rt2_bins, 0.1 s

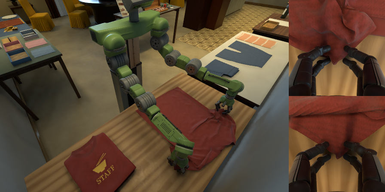R 685 -279 816, 0 0 -100, 100 0 0, 33, tips 18 -25 147, 18 24 146, -18 24 146, -18 -24 146. L 678 311 816, 0 0 -100, -100 0 0, 30, tips 18 23 146, 18 -22 146, -18 -23 147, -18 23 146. Base. Camera 771 -603 1694, -52 47 -71, 69 73 -2

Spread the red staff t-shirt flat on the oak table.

0 128 128 128 128 128 128 215 128 132 127 128 120 126 128 120 126 128 136 126 128 128 128 128 128 128 221 128 122 126 128 136 125 128 136 126 128 119 126 128 128 128
